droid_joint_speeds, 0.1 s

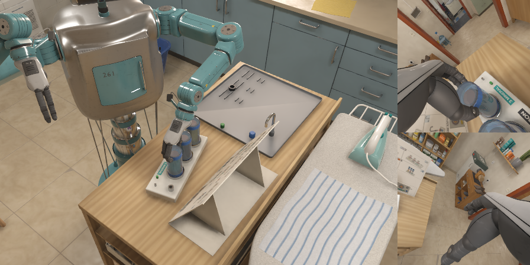R joints 106 52 -51 108 81 -112 49, 442 -273 443, 0 0 -100, 100 0 0, 96, tips 15 -12 123, 21 106 124, 4 106 125. L joints 102 34 -107 98 85 -40 15, 516 65 150, 0 0 -100, -61 80 0, 51, tips 15 -13 124, 23 -79 125, 7 -79 125. Torso joints 364. Base. Camera 1342 -221 1142, -63 29 -72, 43 90 0

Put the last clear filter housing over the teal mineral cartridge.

[-0.02, 0.00, -0.01, 0.00, -0.01, 0.02, 0.00, 0.00, 0.000, 0.000, 0.000, 0.000, 0.000, 0.000, 0.000, 0.000, 0.000, -0.69, -0.15, 0.95, -0.74, 1.00, -0.91, -2.51, 0.63, 0.000, 0.000, 0.000, 0.000, 0.000, 0.000, 0.000, 0.000, 0.000, 0.006, 0.000, 0.000, 0.00]
